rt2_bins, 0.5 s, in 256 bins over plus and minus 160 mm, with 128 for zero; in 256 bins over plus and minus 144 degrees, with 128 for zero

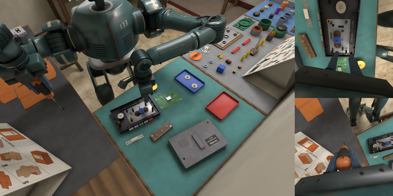R 292 -295 250, -3 0 -100, -3 100 0, 32. L 358 46 82, 0 0 -100, -99 14 0, 32. Base. Camera 756 -77 676, -53 18 -83, 39 92 -5

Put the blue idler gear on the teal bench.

0 128 128 128 128 128 128 254 148 111 128 128 128 125 180 128 128 128
